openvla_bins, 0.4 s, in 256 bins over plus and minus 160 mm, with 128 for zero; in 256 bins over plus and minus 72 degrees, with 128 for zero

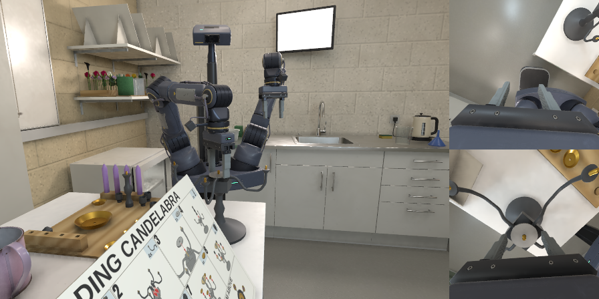R -18 65 806, 1 98 20, -54 -16 83, 72. L 205 -143 1106, 4 100 9, -97 6 -22, 60. Base. Camera 1330, -1 -98 -20

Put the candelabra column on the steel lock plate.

107 87 132 128 131 129 120 128 128 128 128 128 128 139 128 128 128
